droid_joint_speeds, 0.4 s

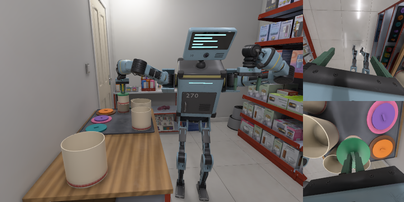R joints 141 28 74 115 68 84 22, 73 -634 224, -1 -1 -100, 22 -98 0, 11. L joints 131 46 -69 111 113 -115 72, 415 219 333, 0 0 -100, 0 -100 0, 110. Torso joints 413. Base. Camera 1422 -191 516, -96 -14 -26, -14 99 -1

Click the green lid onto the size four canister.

[0.38, 0.54, -0.40, -0.42, -0.12, 0.07, -0.23, 1.00, 0.02, -0.01, 0.01, -0.01, 0.01, -0.01, 0.00, 0.00, -0.006, 0.000, 0.000, 0.000]
